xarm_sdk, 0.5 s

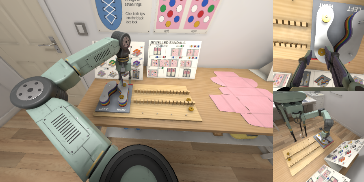R 702 100 117, 0 -1 -100, -9 100 0, 40. Base. Head 3 45. Camera 237 4 496, 71 4 -71, 5 -100 0
arm.set_servo_cartesian([702.2, 99.5, 117.2, -179.7, -0.2, -174.6])
arm.set_gripper_position(283)
base.move(0.0, 0.0, 0.0)
head.move(2.9, 45.0)

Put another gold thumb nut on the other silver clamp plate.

arm.set_servo_cartesian([663.6, -24.1, 126.4, -180.2, 0.1, -135.4])
base.move(0.0, -0.1, 0.0)
